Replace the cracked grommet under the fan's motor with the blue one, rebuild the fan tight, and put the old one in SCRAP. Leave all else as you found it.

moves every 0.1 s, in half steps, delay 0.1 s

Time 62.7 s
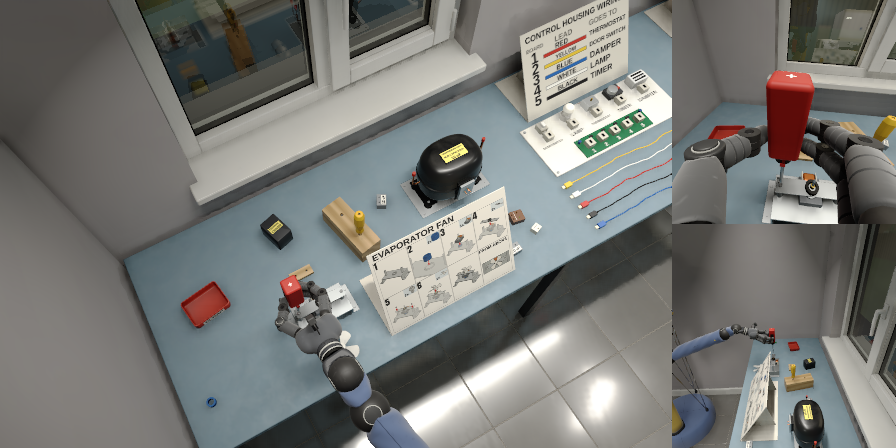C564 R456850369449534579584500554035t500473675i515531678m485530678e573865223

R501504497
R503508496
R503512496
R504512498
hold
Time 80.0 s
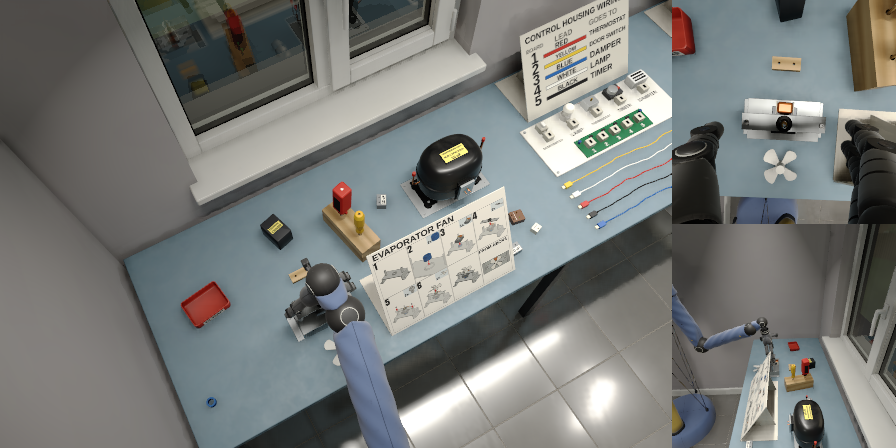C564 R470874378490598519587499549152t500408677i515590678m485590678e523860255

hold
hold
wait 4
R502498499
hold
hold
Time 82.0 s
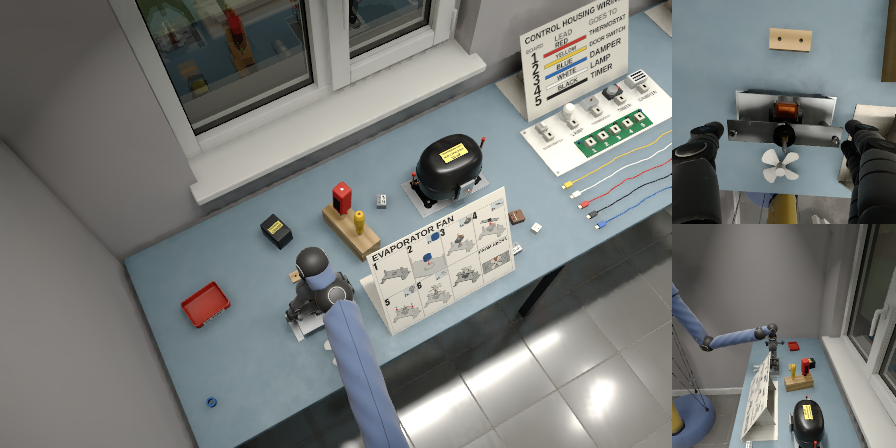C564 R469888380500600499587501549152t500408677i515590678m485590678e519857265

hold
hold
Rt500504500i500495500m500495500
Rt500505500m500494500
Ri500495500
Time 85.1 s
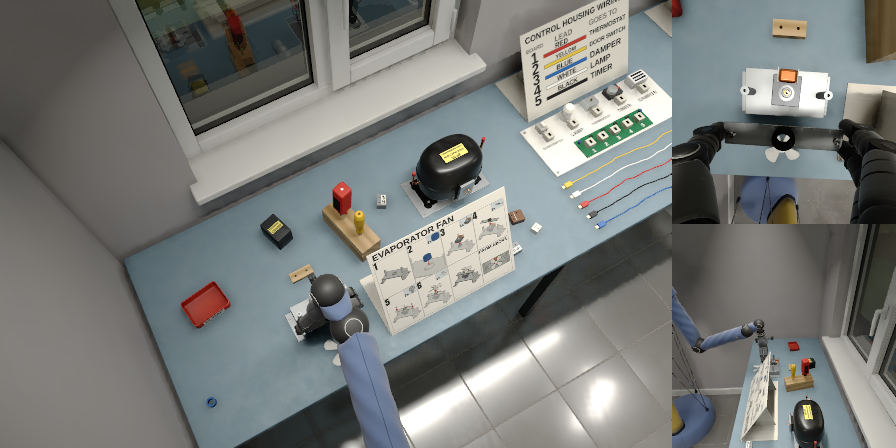C564 R477880365495599510587499549144t500415677i515582679m485582678e525863246

R539558424494500496500
R539554428494500496500t500517504i500487503m500487503e535510434
R526532452e518504460
Re504500489
hold
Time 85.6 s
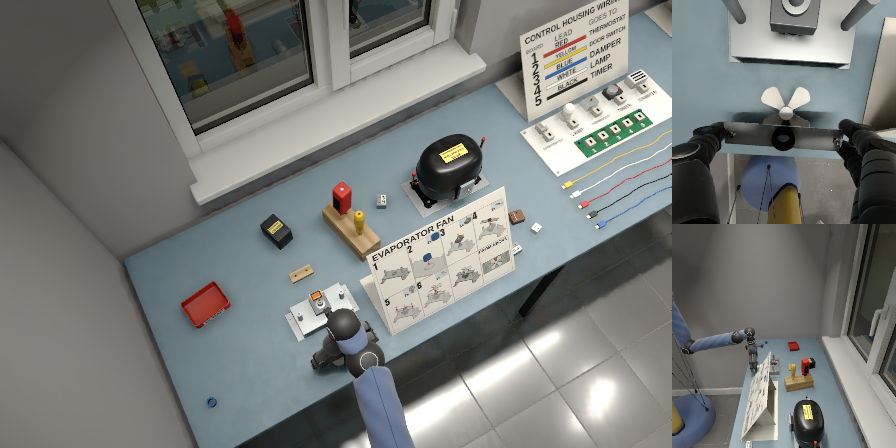C564 R486894348497600505587500549144t500415677i515582679m485582678e534866228

hold
hold
hold
hold
Ri500488503
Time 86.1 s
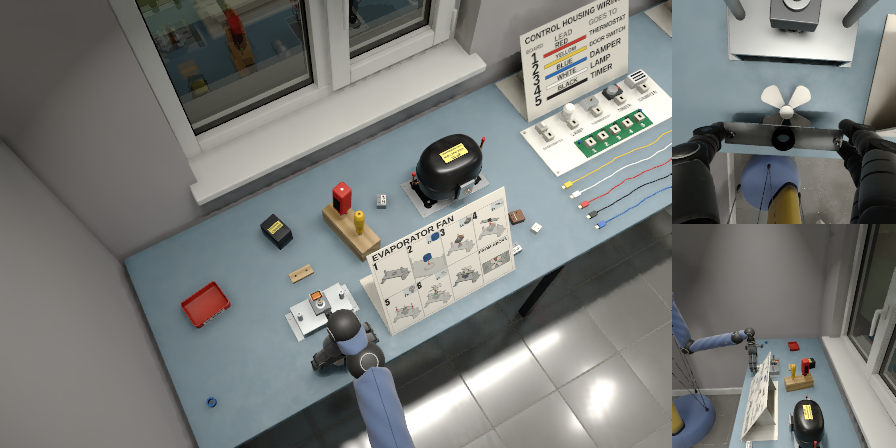C564 R486895348497600505587500549144t500415677i515582679m485582678e534866228

hold
hold
R496508511497500499500
R493520523494500496500
R491524527494500496500
R492522524494500496500
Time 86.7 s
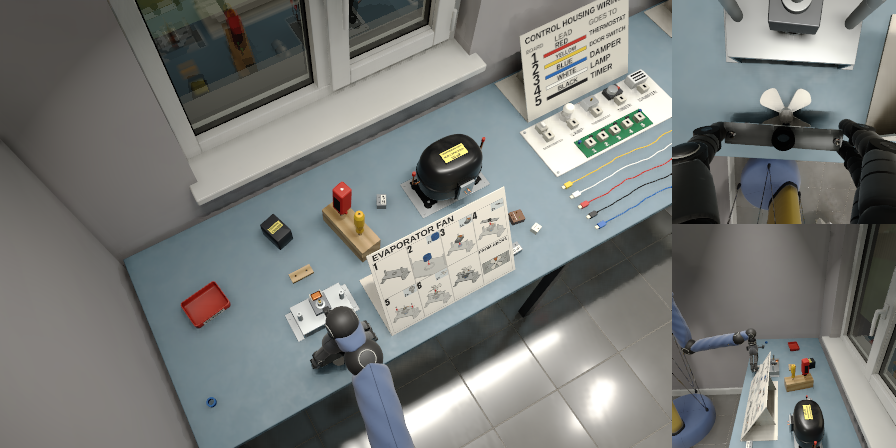C564 R485898351499600502587500549144t500415677i515582679m485582678e533865234

R495518513
R500510504
R503508496
R503508496
R502506499
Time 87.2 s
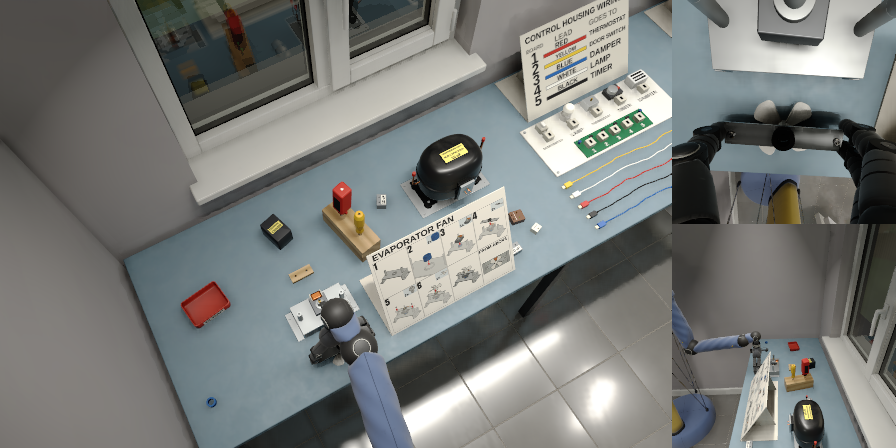C564 R484903354500600500587500549144t500415677i515582679m485582678e533865236

hold
hold
R501496497
Rt500513503i500491502m500490503
Rt500504501i500497501m500497501
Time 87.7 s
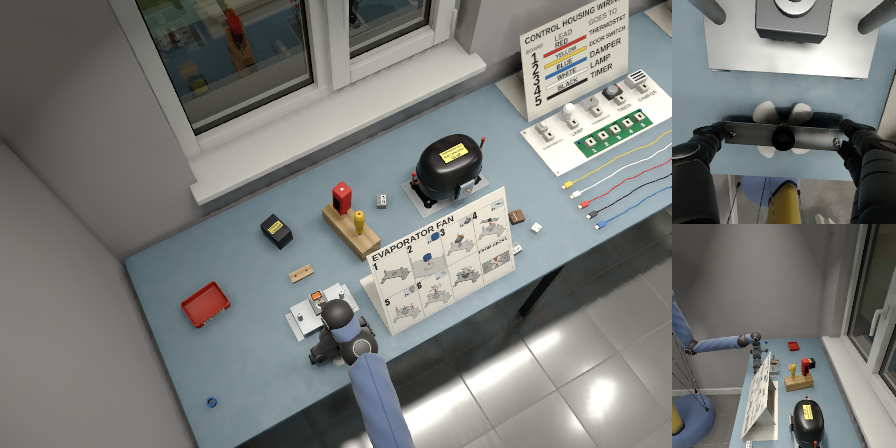C564 R484904354500600500587500549144t500415677i515582679m485582678e533865236

Rt500499500i500501500m500501500
Rt500498500i500502500m500502500
Rt500497500i500503500m500503500
Rt500497500i500504500m500504500
Rt500496500i500505500m500506500
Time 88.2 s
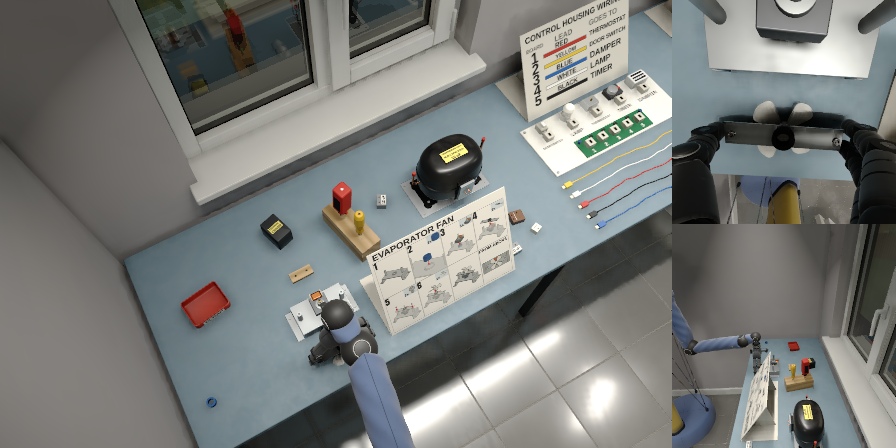C564 R484903354500600500587500549152t500411677i515586678m485586678e533865236

hold
Ri500502500
hold
R502492499
R502464499e481498507
R501438497
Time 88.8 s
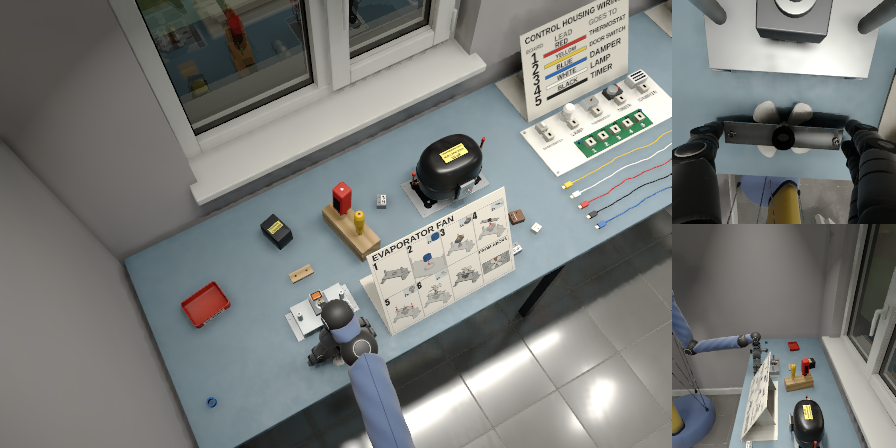C564 R484903354500600500587500549152t500408677i515590678m485591678e533865236

R501448497
hold
hold
hold
R495486507503500501500t500509500i500492500m500491500
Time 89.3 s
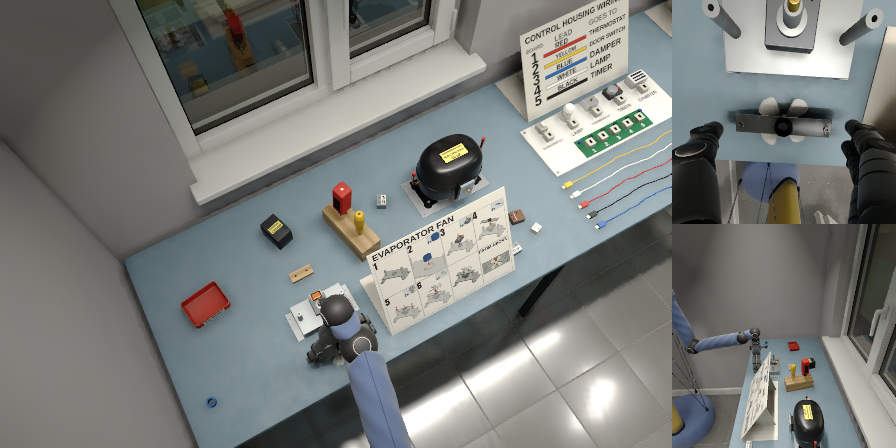C564 R484895354500600500587500549152t500408677i515590678m485591678e530865237

R486476513504500503500t500512500i500488500m500487500
R482470518506500504500t500511500i500489500m500488500
R482472518506502504500t500509499i500490499m500489499
R484472521506502504500t500507500i500489500m500488500
R484472523506500504500t500506500i500489500m500488500
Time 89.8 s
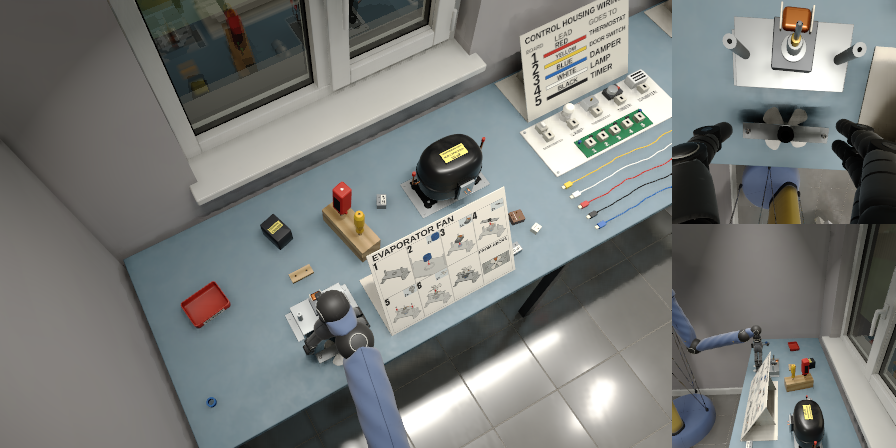C564 R480889358498600504588500548129t500422677i515575678m485574678e528864241

R484476523506500504500t500506500i500488500m500487500
R485478525506500504500t500507500i500489500m500488500
R486478527507500505500t500507500i500489500m500488500
R487478528509500505500t500508500i500488500m500488500
R488480526508500503500t500509500i500488500m500488500
